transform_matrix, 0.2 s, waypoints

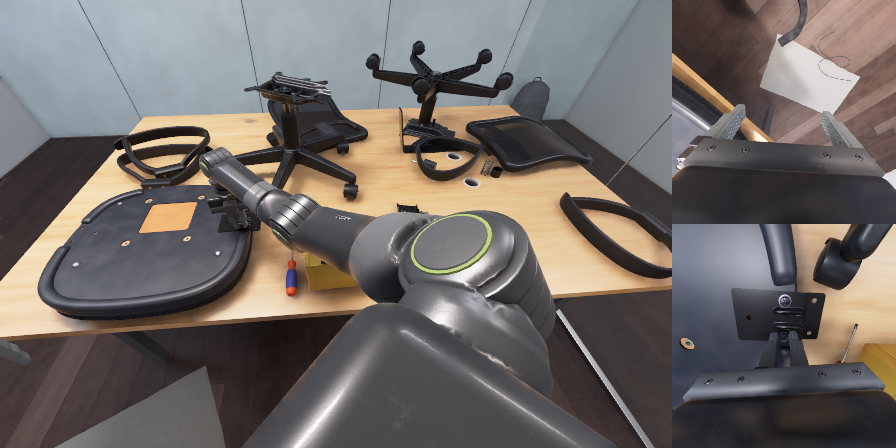R 687 -307 93, 0 0 -100, -59 -81 0, 15. L 641 235 162, 0 0 -100, 0 100 0, 110. Camera 110 -62 683, 44 -53 -73, -76 -65 0
right matrix: 0.808 -0.589 -0.002 0.687 -0.589 -0.808 -0.003 -0.307 0.000 0.004 -1.000 0.093; gripper: 0.015
left matrix: -1.000 0.000 -0.002 0.641 0.000 1.000 0.002 0.235 0.002 0.002 -1.000 0.162; gripper: 0.110

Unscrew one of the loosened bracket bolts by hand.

right matrix: 0.413 -0.911 0.003 0.687 -0.911 -0.413 0.002 -0.307 -0.001 -0.004 -1.000 0.094
left matrix: -1.000 0.000 -0.001 0.641 0.000 1.000 0.001 0.235 0.001 0.001 -1.000 0.162
